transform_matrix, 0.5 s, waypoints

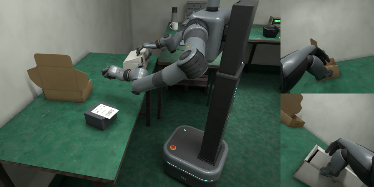R 500 8 113, 43 19 -88, 82 34 47, 54, tips 16 11 124, 27 81 125, 6 82 124, -15 78 122. L 461 417 145, 76 -16 -64, -62 -48 -62, 26, tips 17 -26 124, 25 -68 125, 6 -68 125, -13 -40 66. Base. Camera -258 1156 662, 48 -70 -54, -83 -55 -2
right matrix: -0.386 0.817 0.430 0.500 0.923 0.337 0.188 0.008 0.009 0.469 -0.883 0.113; gripper: 0.054; thumb: 0.016 0.011 0.124; index: 0.027 0.081 0.125; middle: 0.006 0.082 0.124; ring: -0.015 0.078 0.122
left matrix: 0.207 -0.622 0.755 0.461 -0.864 -0.479 -0.157 0.417 0.459 -0.620 -0.636 0.145; gripper: 0.026; thumb: 0.017 -0.026 0.124; index: 0.025 -0.068 0.125; middle: 0.006 -0.068 0.125; ring: -0.013 -0.040 0.066
base: 0.000 0.000 0.000

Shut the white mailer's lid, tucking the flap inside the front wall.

right matrix: -0.388 0.843 0.373 0.498 0.922 0.353 0.160 0.007 0.003 0.406 -0.914 0.111; gripper: 0.061; thumb: 0.016 0.006 0.124; index: 0.027 0.087 0.125; middle: 0.006 0.087 0.124; ring: -0.016 0.085 0.122
left matrix: 0.209 -0.642 0.738 0.440 -0.887 -0.442 -0.134 0.439 0.412 -0.627 -0.661 0.150; index: 0.026 -0.068 0.125
base: 0.000 0.000 -0.001
